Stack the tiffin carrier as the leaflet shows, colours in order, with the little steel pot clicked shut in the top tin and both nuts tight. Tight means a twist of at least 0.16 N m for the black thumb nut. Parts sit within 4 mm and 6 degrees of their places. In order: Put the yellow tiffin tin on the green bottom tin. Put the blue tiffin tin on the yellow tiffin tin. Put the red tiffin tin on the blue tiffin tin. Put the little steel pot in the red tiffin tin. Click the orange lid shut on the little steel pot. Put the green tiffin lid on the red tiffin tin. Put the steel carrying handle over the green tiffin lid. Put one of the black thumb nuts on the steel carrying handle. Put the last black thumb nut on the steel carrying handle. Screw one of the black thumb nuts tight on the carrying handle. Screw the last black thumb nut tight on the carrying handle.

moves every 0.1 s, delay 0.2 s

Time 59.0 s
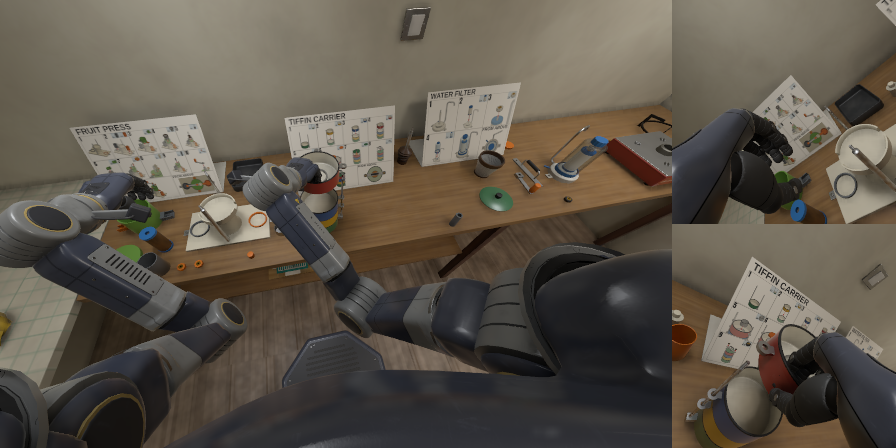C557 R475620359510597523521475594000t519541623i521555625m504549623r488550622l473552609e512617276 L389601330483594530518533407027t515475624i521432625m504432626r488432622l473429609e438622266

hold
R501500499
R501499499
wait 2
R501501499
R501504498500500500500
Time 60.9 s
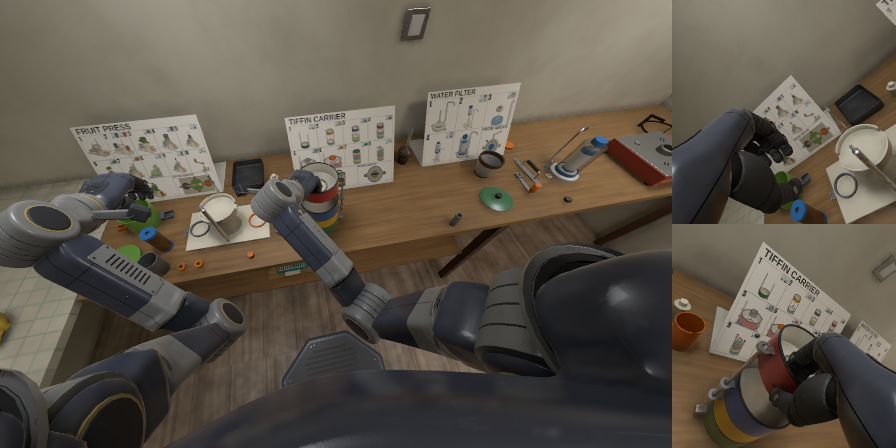C557 R475629359510597523521476595000t519541623i521555625m504549623r488550622l473552609e516620273 L389601330484594530518533407027t515475624i521432625m504432626r488432622l473429609e438622266

R501520499501500501500
R501518499
R501513499
R501509499500500500500
R502507499t496521491i499485493m500495497l499498500
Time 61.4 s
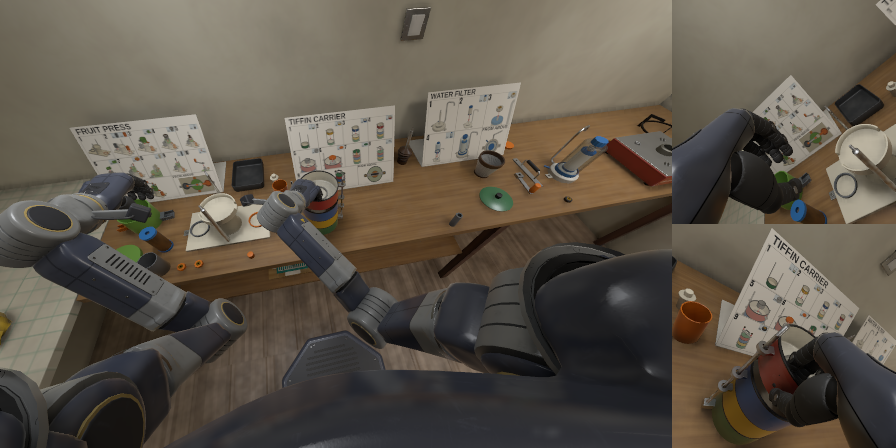C557 R475639359509597523522475595000t519541623i521555625m504549623r488550622l473552609e520622271 L389601330484594530518533407027t515475624i521432625m504432626r488432622l473429609e438622266

Rt497507497i500495498m500498499l500499500
R501500500t500499500i500501500m500501500r500501500l500501500
Rt499498500i499502500m500502500r500503500l499502500
Rt499497500i500503500m500504500r500504500l498504500
Rt498497500i500504500m500504500r500505500l499505500
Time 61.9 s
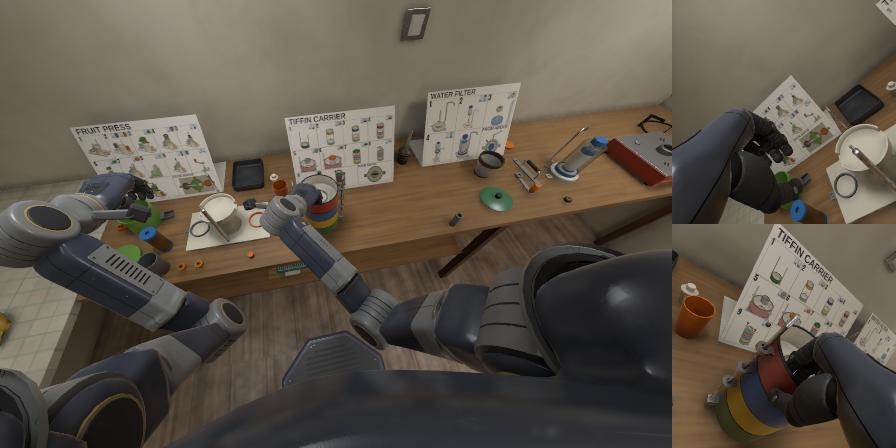C557 R475642359509597523522476595000t520539623i522556625m504549623r488550622l474552609e520623271 L389601330483594530518533407027t515475624i521432625m504432626r488432622l473429609e438622266

Rt497488500i500512500m500513501r500517500l498515500
Rt496488501i500509500m500514502r500514500l500513500
Rt497492501m500511502r500510500l500510500
Rm500505501
R501498499m500502500l500502500
